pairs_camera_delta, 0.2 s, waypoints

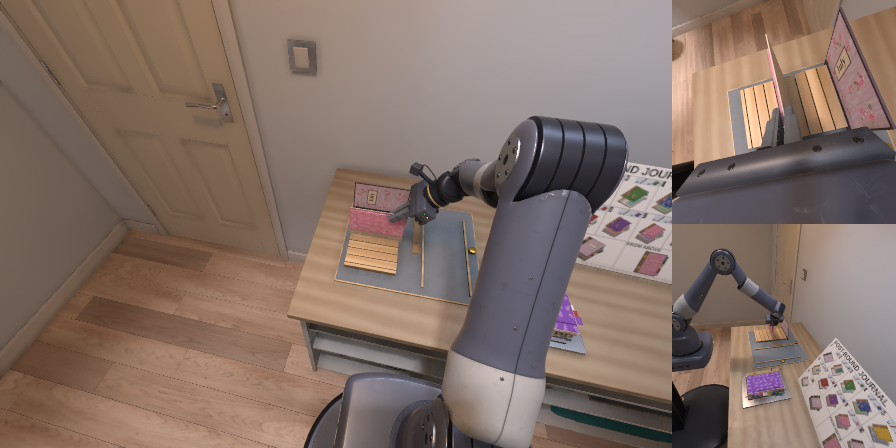R 162 -21 795, -63 38 67, 20 -76 62, 5. Base. Camera 731, 0 -64 -77

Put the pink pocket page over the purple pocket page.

position x=+1 y=-12 z=-14 rotation rx=+0.0 ry=-0.1 rz=+0.0 grip=-5 | base forward=+0 left=+0 turn_left=+0.0
